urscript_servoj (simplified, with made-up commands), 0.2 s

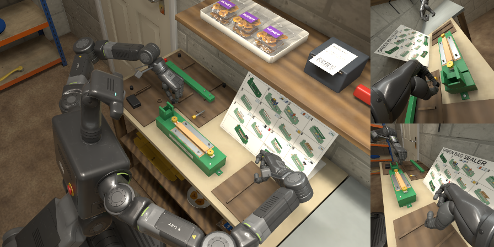R joints 119 65 -101 76 148 -76 -36, 525 -303 949, -28 44 -85, 64 75 18, 21, tips 16 22 106, 17 72 108, 6 43 74, -10 40 66, -22 39 59. L joints 103 65 -77 117 106 -58 -14, 464 163 910, 6 -13 -99, -42 90 -14, 5, tips 14 -30 124, 17 -55 125, 6 -44 65, -10 -42 58, -22 -41 53. Torso joints 152. Base. Camera -15 -746 2000, 32 55 -77, 86 -51 0
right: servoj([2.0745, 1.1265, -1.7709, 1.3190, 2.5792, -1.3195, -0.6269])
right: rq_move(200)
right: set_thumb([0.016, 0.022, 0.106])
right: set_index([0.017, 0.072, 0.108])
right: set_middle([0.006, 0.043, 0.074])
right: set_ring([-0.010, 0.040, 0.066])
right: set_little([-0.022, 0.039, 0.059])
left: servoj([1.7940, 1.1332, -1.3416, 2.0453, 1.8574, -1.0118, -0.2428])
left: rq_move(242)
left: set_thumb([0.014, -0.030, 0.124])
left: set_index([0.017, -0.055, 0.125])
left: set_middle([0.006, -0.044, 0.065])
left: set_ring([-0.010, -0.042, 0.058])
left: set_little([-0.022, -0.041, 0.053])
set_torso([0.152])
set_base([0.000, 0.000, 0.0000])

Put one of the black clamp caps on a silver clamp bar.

right: servoj([2.0760, 1.1281, -1.7706, 1.3211, 2.5790, -1.3198, -0.6254])
right: rq_move(201)
right: set_index([0.016, 0.072, 0.107])
right: set_middle([0.006, 0.044, 0.073])
right: set_little([-0.021, 0.039, 0.060])
left: servoj([1.8289, 0.9640, -1.3714, 2.0193, 1.7463, -0.9852, -0.0744])
left: rq_move(255)
left: set_thumb([0.014, -0.036, 0.123])
left: set_index([0.017, -0.050, 0.124])
left: set_middle([0.006, -0.044, 0.066])
left: set_ring([-0.010, -0.042, 0.059])
left: set_little([-0.021, -0.041, 0.053])
set_base([0.000, 0.000, -0.0001])
